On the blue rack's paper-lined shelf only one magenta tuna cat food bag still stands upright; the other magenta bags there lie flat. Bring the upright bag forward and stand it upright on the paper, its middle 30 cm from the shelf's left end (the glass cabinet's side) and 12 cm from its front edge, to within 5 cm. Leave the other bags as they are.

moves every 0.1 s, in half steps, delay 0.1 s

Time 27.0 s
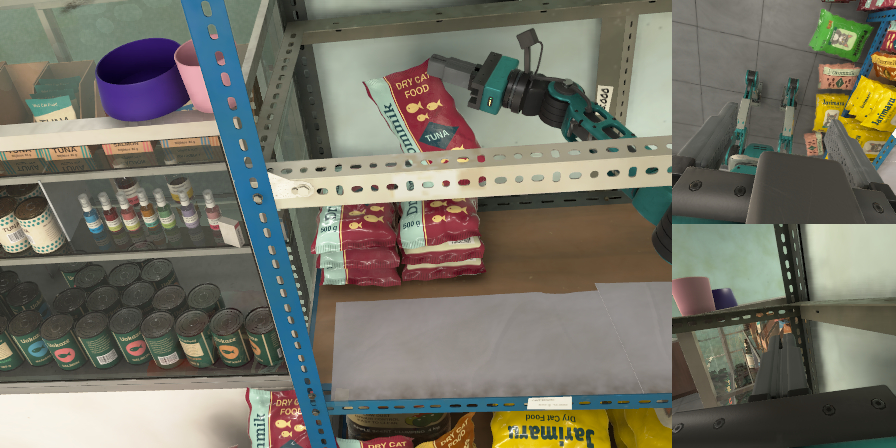C542 R515669531411481541542500591002e595690443 L504696323500600500505500600094e525653253

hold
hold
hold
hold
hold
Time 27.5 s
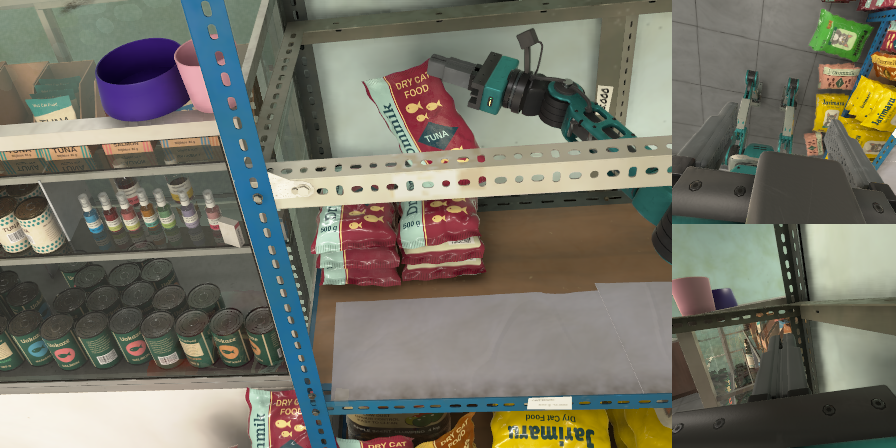C542 R515669531411481541542500591002e595690443 L504696323500600500505500600094e525653253

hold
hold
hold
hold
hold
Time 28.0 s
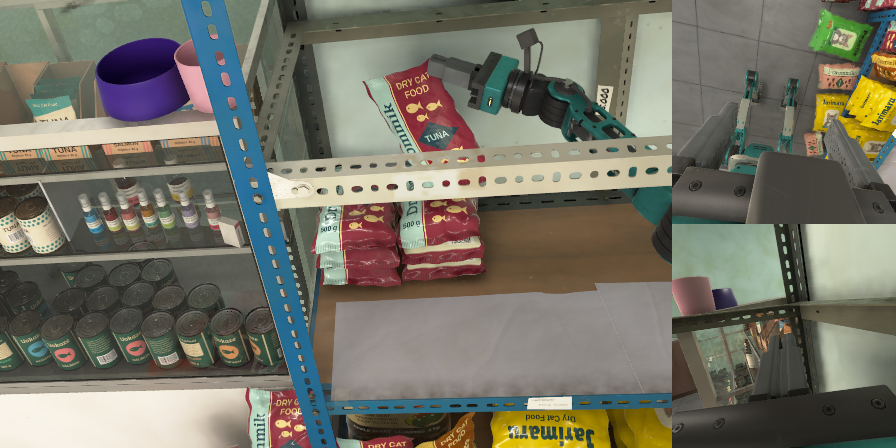C542 R515669531411481541542500591002e595690443 L504696323500600500505500600094e525653253

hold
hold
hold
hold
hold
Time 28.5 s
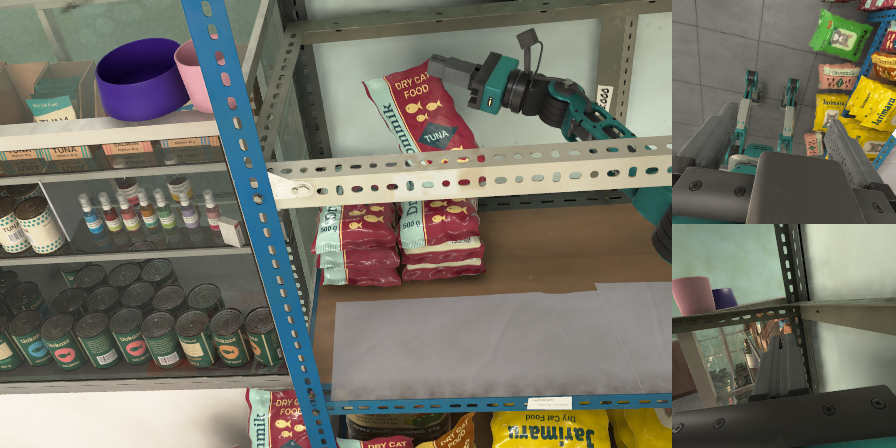C542 R515669531411481541542500591002e595690443 L504696323500600500505500600094e525653253

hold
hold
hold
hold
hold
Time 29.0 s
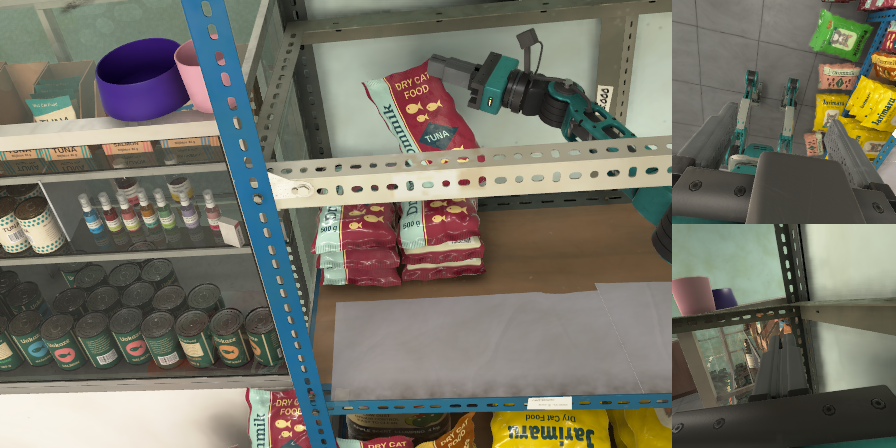C542 R515669531411481541542500591002e595690443 L504696323500600500505500600094e525653253

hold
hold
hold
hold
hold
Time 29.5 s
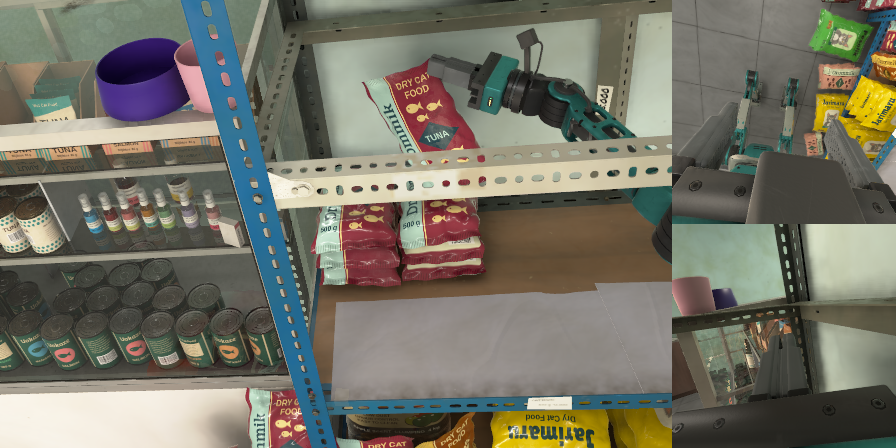C542 R515669531411481541542500591002e595690443 L504696323500600500505500600094e525653253

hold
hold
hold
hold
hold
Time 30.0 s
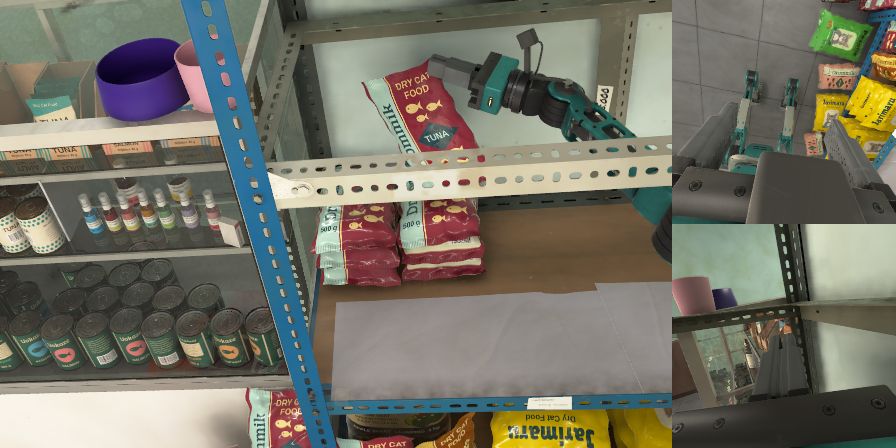C542 R515669531411481541542500591002e595690443 L504696323500600500505500600094e525653253

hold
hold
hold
R498486487
R497474475
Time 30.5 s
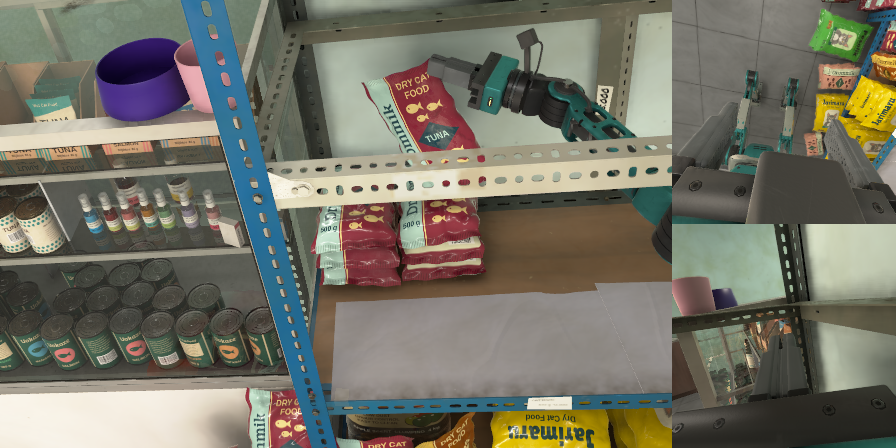C542 R515668530411481541542500591002e597691443 L504696323500600500505500600094e525653253

R497468455500498503500
R495472436
R492476420501496504500
R489480408
R487486401501496504500e555520486
